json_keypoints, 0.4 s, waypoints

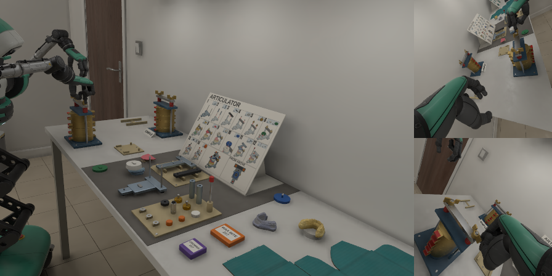R 453 -24 205, 16 20 -97, 62 74 26, 0, tips 21 44 80, 17 52 126, 7 44 75, -10 40 66, -22 38 60. L 374 349 261, -1 -1 -100, -86 51 0, 36, tips 15 -21 124, 24 -72 125, 7 -73 125, -10 -40 66, -21 -39 59. Base. Camera 650 -1449 513, 22 93 -31, 98 -21 6
{"right": {"points": [434.4, -48.3, 321.0, 447.2, -31.2, 202.5, 459.6, -16.4, 207.7], "thumb": [21.5, 44.2, 80.3], "index": [16.5, 51.6, 125.7], "middle": [6.5, 44.0, 74.8], "ring": [-10.0, 40.2, 66.2], "little": [-22.0, 38.2, 60.2]}, "left": {"points": [375.4, 349.9, 381.4, 350.3, 363.1, 261.5, 398.5, 334.2, 261.3], "thumb": [14.7, -21.0, 124.2], "index": [23.9, -71.7, 125.1], "middle": [6.8, -72.7, 125.2], "ring": [-10.2, -40.0, 65.7], "little": [-21.3, -38.7, 59.1]}, "base": [0.0, 0.0, 0.000]}

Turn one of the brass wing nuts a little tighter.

{"right": {"points": [433.6, -45.7, 328.6, 445.5, -28.7, 210.0, 457.4, -13.5, 215.1], "thumb": [20.8, 44.1, 81.0], "index": [20.6, 28.8, 115.4], "middle": [6.2, 44.5, 74.9], "ring": [-9.8, 40.1, 66.6], "little": [-22.0, 38.2, 60.1]}, "left": {"points": [369.7, 351.1, 383.0, 345.1, 364.2, 262.9, 393.6, 335.2, 263.1], "thumb": [14.8, -20.7, 124.3], "index": [23.9, -71.8, 125.0], "middle": [6.8, -72.8, 125.2], "ring": [-10.2, -39.9, 65.2], "little": [-21.3, -38.5, 58.9]}, "base": [-0.2, 0.2, 0.000]}
